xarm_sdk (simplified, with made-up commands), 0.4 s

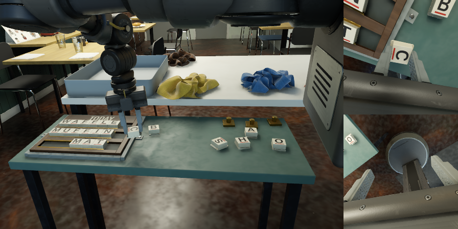R 322 -78 330, 0 0 -100, -26 -97 0, 110. L 354 576 70, 2 -7 -100, 37 -93 7, 33. Base. Camera -294 274 437, 87 24 -42, 25 -97 -5
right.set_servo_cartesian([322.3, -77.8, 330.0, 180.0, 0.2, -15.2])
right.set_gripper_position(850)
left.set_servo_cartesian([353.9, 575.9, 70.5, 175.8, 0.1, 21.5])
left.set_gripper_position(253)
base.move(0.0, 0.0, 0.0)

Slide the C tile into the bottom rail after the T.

right.set_servo_cartesian([322.0, -78.0, 330.0, 180.0, 0.2, -15.2])
left.set_servo_cartesian([333.6, 617.0, 68.7, 173.8, -0.1, 73.2])
left.set_gripper_position(0)
base.move(0.1, 0.1, 0.0)
